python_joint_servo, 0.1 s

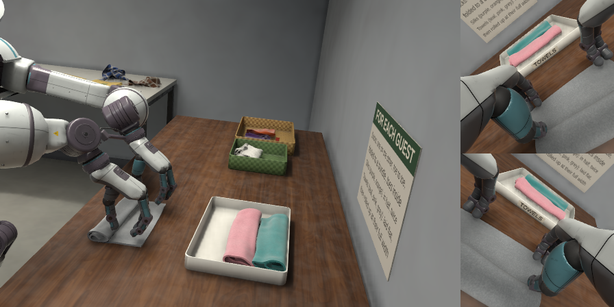R joints 137 60 -107 106 66 -57 53, 804 -303 845, -4 0 -100, 100 4 -4, 34, tips 21 31 153, 30 85 155, 6 85 155. L joints 113 18 -77 94 46 -86 66, 811 -121 846, -4 0 -100, -99 11 4, 35, tips 21 -30 153, 30 -85 155, 6 -85 155. Torso joints 292. Base. Camera 1151 -1237 1402, -10 94 -33, 99 14 9
right.servo_j([2.384, 1.050, -1.876, 1.848, 1.147, -0.994, 0.917])
right.gripper.move(0.034)
right.move_thumb(0.021, 0.031, 0.153)
right.move_index(0.030, 0.085, 0.155)
right.move_middle(0.006, 0.085, 0.155)
left.servo_j([1.967, 0.305, -1.339, 1.643, 0.806, -1.501, 1.160])
left.gripper.move(0.035)
left.move_thumb(0.021, -0.030, 0.153)
left.move_index(0.030, -0.085, 0.155)
left.move_middle(0.006, -0.085, 0.155)
torso.move(0.292)
base.move(0.000, 0.000, 0.000)

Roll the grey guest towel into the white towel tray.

right.servo_j([2.392, 1.055, -1.868, 1.860, 1.135, -1.007, 0.932])
right.gripper.move(0.037)
right.move_thumb(0.021, 0.029, 0.153)
right.move_index(0.030, 0.086, 0.155)
right.move_middle(0.006, 0.087, 0.155)
left.servo_j([1.975, 0.306, -1.332, 1.651, 0.804, -1.509, 1.162])
left.gripper.move(0.036)
left.move_thumb(0.021, -0.029, 0.153)
left.move_index(0.030, -0.086, 0.155)
left.move_middle(0.006, -0.086, 0.155)
